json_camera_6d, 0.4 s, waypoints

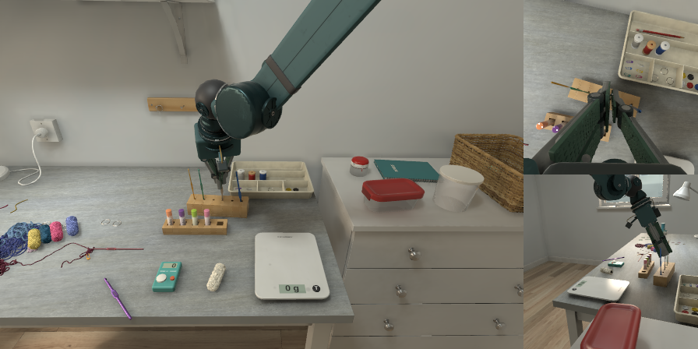R -123 9 869, -7 56 82, 98 -12 17, 2. Camera 560, 1 -88 -48
{"arm": {"position": [-0.123, 0.009, 0.869], "rotation": [-0.188, -0.820, 0.541, 0.979, -0.116, 0.166], "gripper": 0.002}}

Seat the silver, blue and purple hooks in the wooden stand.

{"arm": {"position": [-0.124, 0.009, 0.869], "rotation": [-0.189, -0.821, 0.539, 0.979, -0.116, 0.166], "gripper": 0.018}}
